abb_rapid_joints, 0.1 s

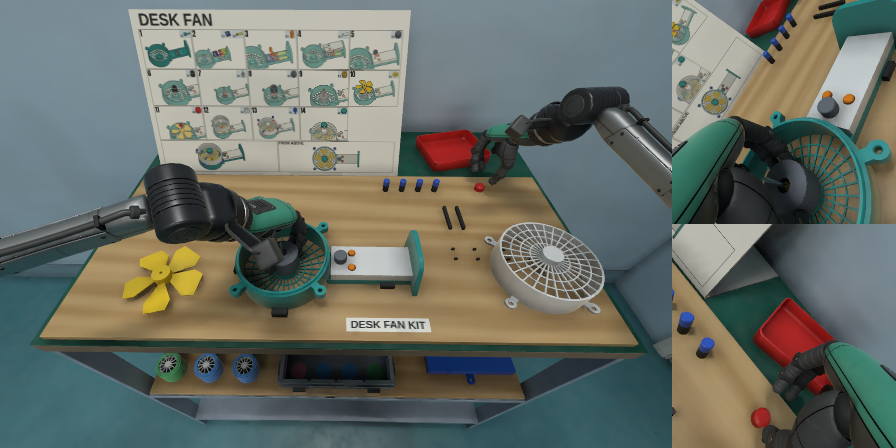R joints 60 45 -39 73 63 -63 -7, 655 -317 60, -1 0 -100, 94 33 0, 32, tips 15 24 125, 24 70 125, 6 71 125, -10 40 66, -21 39 59. L joints 65 57 -71 128 49 -62 36, 442 89 59, 0 1 -100, -82 58 0, 44, tips 15 -17 124, 23 -75 125, 6 -76 125, -10 -40 60, -21 -40 54. Torso joints 221. Base. Head 0 40. Camera 150 0 468, 66 0 -75, 0 -100 0
T_ROB_R: MoveAbsJ [59.6,45.0,-39.5,72.8,62.6,-63.1,-6.8], vmax, fine, tool0;
T_ROB_R: g_MoveTo 31.5;
T_ROB_R: Set_thumb [14.8,23.9,124.8];
T_ROB_R: Set_index [23.6,70.3,125.2];
T_ROB_R: Set_middle [6.1,70.5,125.5];
T_ROB_R: Set_ring [-9.8,40.2,65.8];
T_ROB_R: Set_little [-20.9,39.4,59.3];
T_ROB_L: MoveAbsJ [65.1,57.1,-70.5,127.8,49.2,-62.5,36.2], vmax, fine, tool0;
T_ROB_L: g_MoveTo 43.9;
T_ROB_L: Set_thumb [15.4,-16.8,124.3];
T_ROB_L: Set_index [23.3,-75.3,125.2];
T_ROB_L: Set_middle [6.1,-76.1,124.7];
T_ROB_L: Set_ring [-10.0,-40.4,60.2];
T_ROB_L: Set_little [-21.1,-39.6,54.4];
Set_torso [221.0];
Set_base [0.0,0.0,0.0];
Set_head [0.2,40.0];

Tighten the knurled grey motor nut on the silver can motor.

T_ROB_R: MoveAbsJ [59.6,44.9,-39.5,72.7,62.6,-63.1,-6.9], vmax, fine, tool0;
T_ROB_R: g_MoveTo 31.6;
T_ROB_R: Set_thumb [14.6,23.6,124.8];
T_ROB_R: Set_index [23.5,69.5,125.5];
T_ROB_R: Set_middle [6.0,70.7,125.5];
T_ROB_R: Set_ring [-9.8,40.2,65.9];
T_ROB_R: Set_little [-20.7,38.7,59.2];
T_ROB_L: MoveAbsJ [67.5,58.4,-71.0,121.7,69.1,-54.6,5.1], vmax, fine, tool0;
T_ROB_L: g_MoveTo 29.2;
T_ROB_L: Set_thumb [15.9,-33.4,121.4];
T_ROB_L: Set_index [22.6,-66.9,124.0];
T_ROB_L: Set_middle [6.1,-67.6,122.8];
T_ROB_L: Set_ring [-10.1,-41.5,57.5];
T_ROB_L: Set_little [-20.9,-39.8,53.1];
Set_base [0.1,0.0,0.0];
